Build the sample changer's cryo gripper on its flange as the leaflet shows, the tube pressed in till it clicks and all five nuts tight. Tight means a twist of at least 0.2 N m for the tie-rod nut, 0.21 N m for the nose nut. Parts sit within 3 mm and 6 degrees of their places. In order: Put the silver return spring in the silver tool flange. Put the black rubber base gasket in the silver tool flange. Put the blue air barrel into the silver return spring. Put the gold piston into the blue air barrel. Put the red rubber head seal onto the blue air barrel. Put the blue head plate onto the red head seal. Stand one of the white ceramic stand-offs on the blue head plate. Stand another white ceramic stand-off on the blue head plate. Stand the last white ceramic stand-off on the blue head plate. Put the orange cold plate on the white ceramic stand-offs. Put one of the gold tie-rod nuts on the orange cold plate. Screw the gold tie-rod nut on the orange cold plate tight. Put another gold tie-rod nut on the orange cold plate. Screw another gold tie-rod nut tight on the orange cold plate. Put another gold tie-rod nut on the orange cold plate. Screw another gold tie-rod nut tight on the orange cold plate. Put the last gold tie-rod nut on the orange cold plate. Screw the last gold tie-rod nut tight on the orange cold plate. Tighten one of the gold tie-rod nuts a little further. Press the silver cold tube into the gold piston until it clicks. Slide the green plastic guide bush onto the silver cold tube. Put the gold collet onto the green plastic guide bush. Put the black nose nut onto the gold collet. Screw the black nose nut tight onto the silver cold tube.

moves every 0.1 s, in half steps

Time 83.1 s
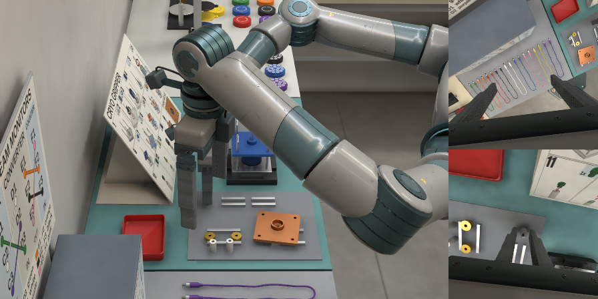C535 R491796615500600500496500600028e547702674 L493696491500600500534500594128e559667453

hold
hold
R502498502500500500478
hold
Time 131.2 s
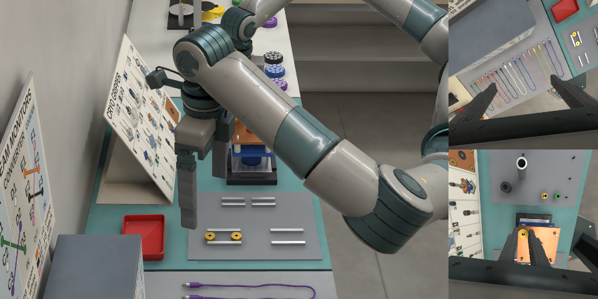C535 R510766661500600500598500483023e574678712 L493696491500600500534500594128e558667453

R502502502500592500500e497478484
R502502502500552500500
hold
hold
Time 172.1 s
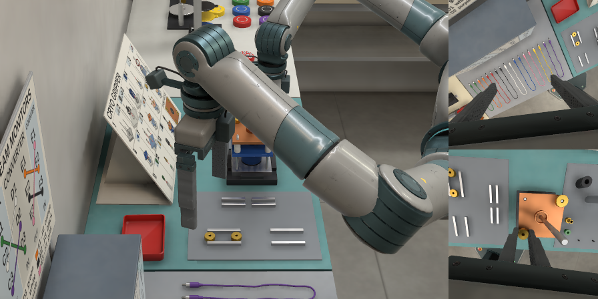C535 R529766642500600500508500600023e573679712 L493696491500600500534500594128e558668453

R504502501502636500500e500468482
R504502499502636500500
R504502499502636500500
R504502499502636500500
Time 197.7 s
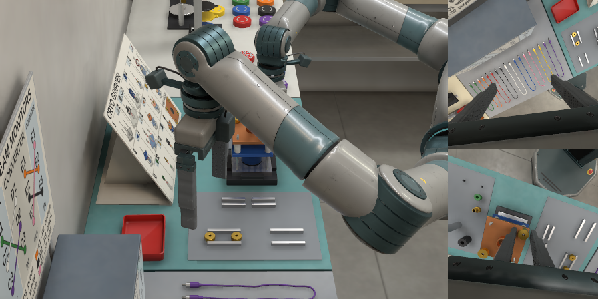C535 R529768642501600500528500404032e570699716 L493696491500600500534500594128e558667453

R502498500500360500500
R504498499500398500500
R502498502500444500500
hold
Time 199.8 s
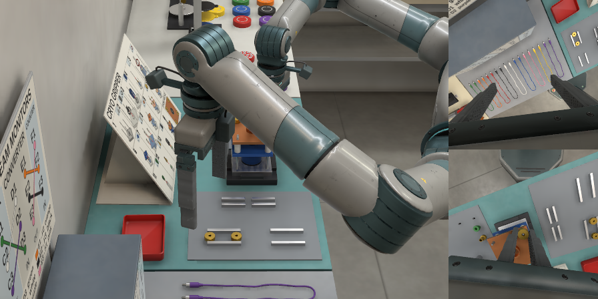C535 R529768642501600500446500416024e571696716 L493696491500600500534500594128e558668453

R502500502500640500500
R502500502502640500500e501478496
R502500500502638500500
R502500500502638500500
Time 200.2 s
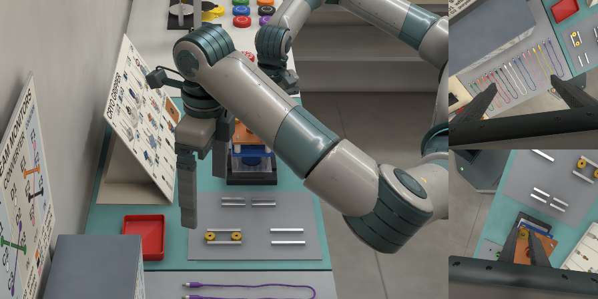C535 R529768642500600500402500480024e571693716 L493696491500600500534500594128e558667453

R502500500502640500500
R502500500500640500500e500478492
R502500502500640500500
R503500503500638502500
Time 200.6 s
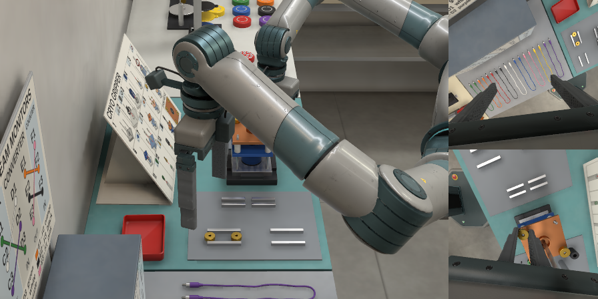C535 R529768642501600500417500555023e571689715 L493696491500600500534500594128e558667453

R503500503500638500500e502474491
R504500501502640500500
R504500501502640500500
R504500501502640500500
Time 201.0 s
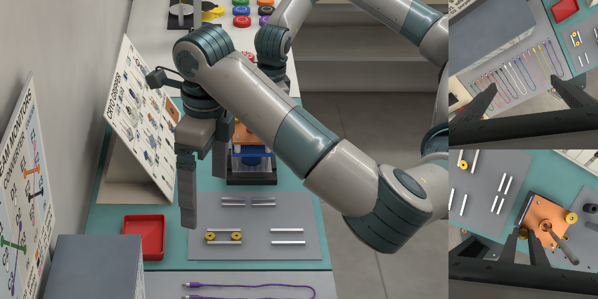C535 R529768642500600500480500598023e572685714 L493696491500600500534500594128e558667453

R504500501502640500500
R504500501502640500500e501470485
R504500501502640500500
R504500501502640500500
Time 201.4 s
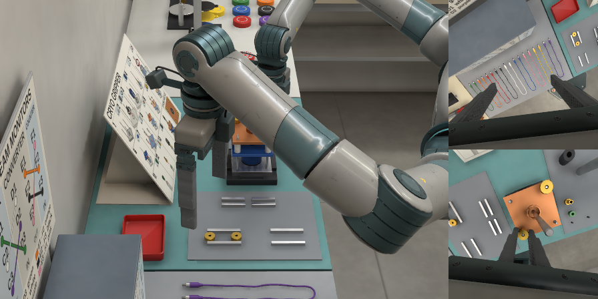C535 R529768642500600500556500583023e573680712 L493696491500600500534500594128e558668453

R504500499502640500500
R504500499502640500500
R504500499502616500500
R504500499502574500500
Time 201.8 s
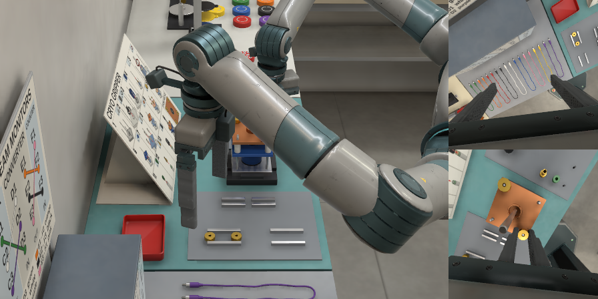C535 R529768642500600500597500526023e573675710 L493696491500600500534500594128e558668453

hold
hold
hold
hold
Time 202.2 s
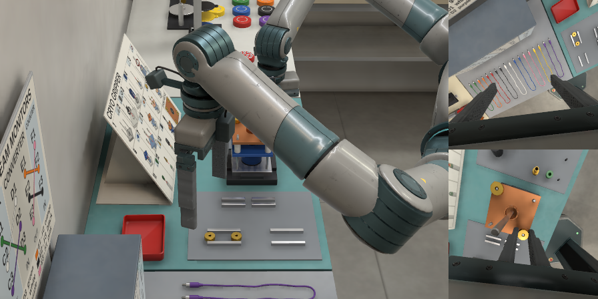C535 R529768642500600501599499517023e573674709 L493696491500600500534500594128e558668453

R504500499498502500510
R504500499498500500509
hold
R502498500500500500500
R502498502500496500500
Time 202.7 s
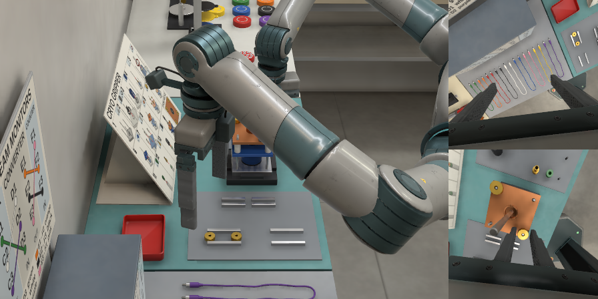C535 R530768642500600500599500517032e574674710 L493696491500600500534500594128e559668453

R502498502500476500500e495502497
R502498502500450500500
R502498502500420500500
R502498502500400500500
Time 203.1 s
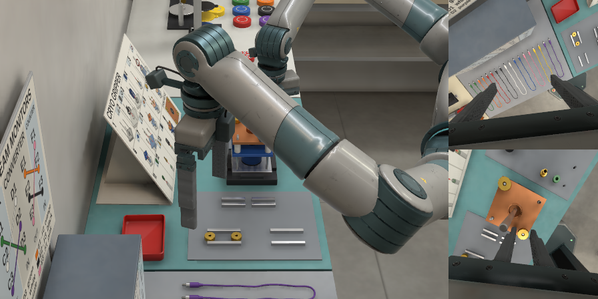C535 R530768642501600500595499532032e573675710 L493696491500600500534500594128e558667453

R500498502500388500500
R500498502500384500500
R502498502498382500500e495526507
R502498500498382500500
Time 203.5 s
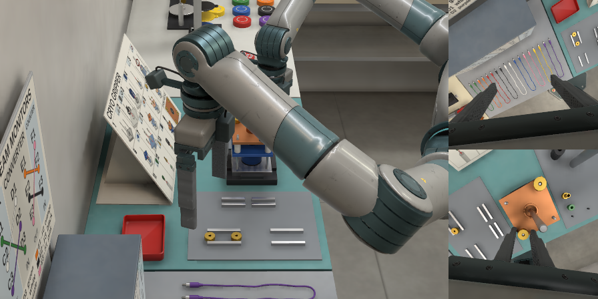C535 R529768642501600501551499586032e573680712 L493696491500600500534500594128e558667453

R502498500498380500500
R502498500500386500500
R502498502500418500500
hold
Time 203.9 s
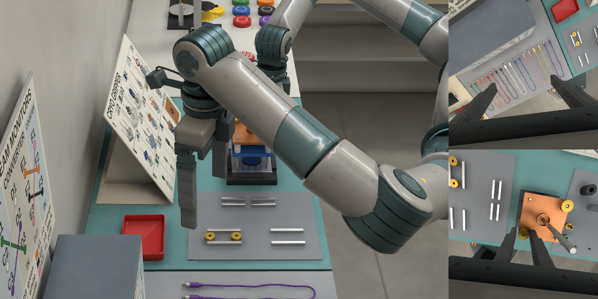C535 R529768642500600500491500600032e572684713 L493696491500600500534500594128e558667453

hold
hold
hold
hold
R502500502500500500480
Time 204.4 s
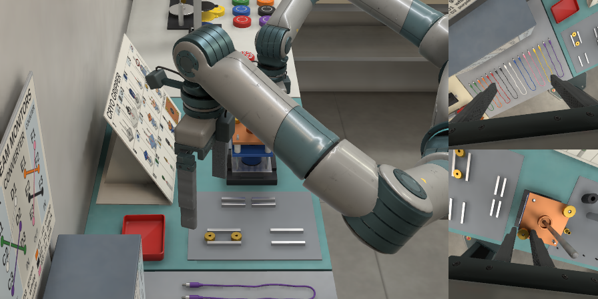C535 R529768642500600500484500599032e572684713 L493696491500600500534500594128e558667453

hold
hold
hold
R502498502500516500500
R502498502500546500500
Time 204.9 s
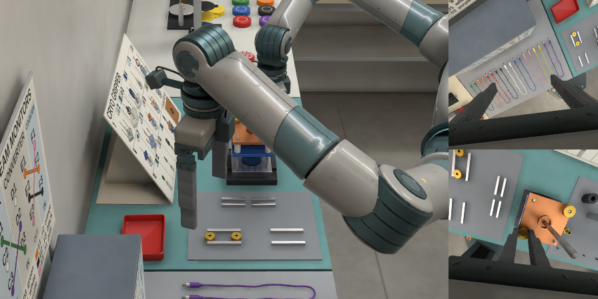C535 R529768642500600500485500599023e572684713 L493696491500600500534500594128e558667453

R502498502500584500500e500480490
R502500502500616500500
R502500502500634500500
R502500502502644500500
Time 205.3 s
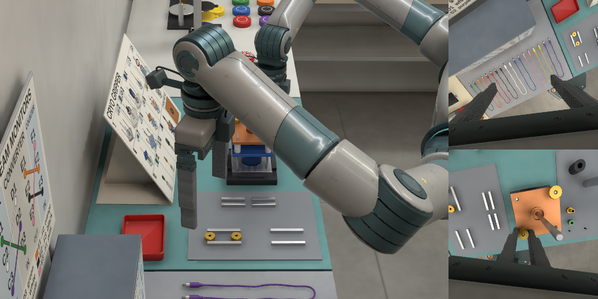C535 R529768642501600500530500596023e573681712 L493696491500600500534500594128e558667453

R502500502502648500500e501468484
R502500502502650500500
R504500501502626500500
R502500500502580500500
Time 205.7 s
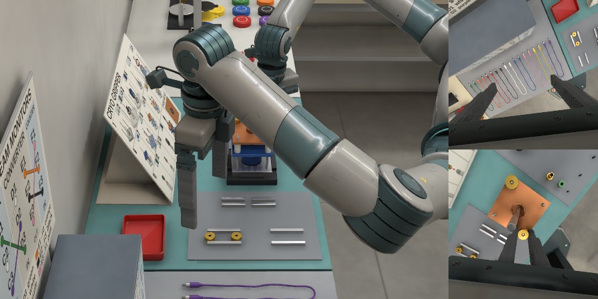C535 R529768642501600500593499536023e573676710 L493696491500600500534500594128e558667453

hold
R502498500500516500500
hold
hold
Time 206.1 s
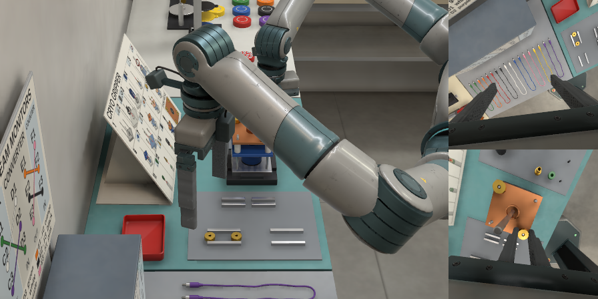C535 R529768642501600500598499521023e573674710 L493696491500600500534500594128e558667453

hold
R502498502500502500511
hold
R502500502500502500500
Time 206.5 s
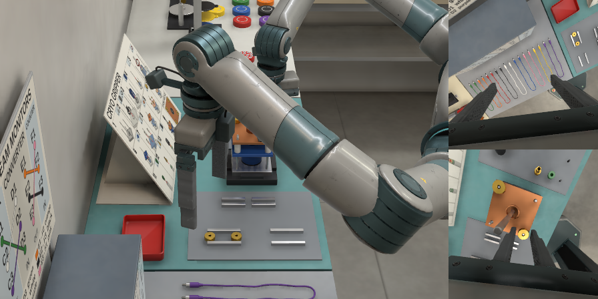C535 R529768642501600500598499521034e573674710 L493696491500600500534500594128e558667453

hold
R504496501
R504480499
R502462498500496500500
R498450490500486500500
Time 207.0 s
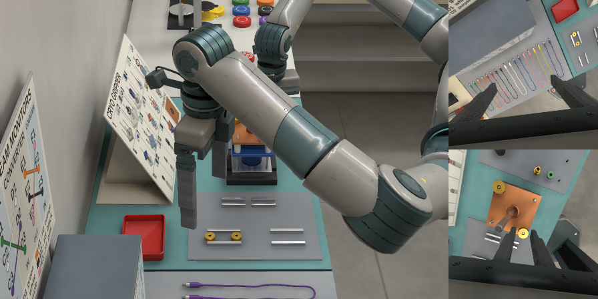C535 R530766641501600500598499520034e574673709 L493696491500600500534500594128e558667453

R496448480500472500500
R492462471500460500500
R490480465500454500500
R488498464500452500500
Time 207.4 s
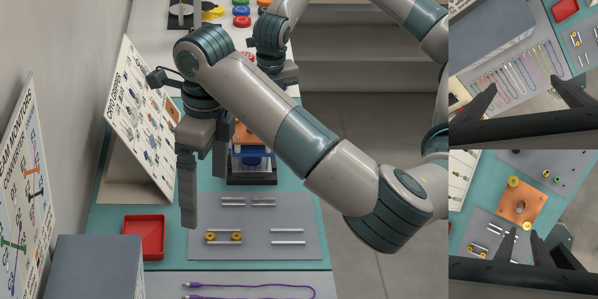C535 R528759637501600501592499538034e573671707 L493696491500600500534500594128e558667453

R490510463500450500504e471514471
R490516461498450500500
R490518461498450502500
R490520461498450502500
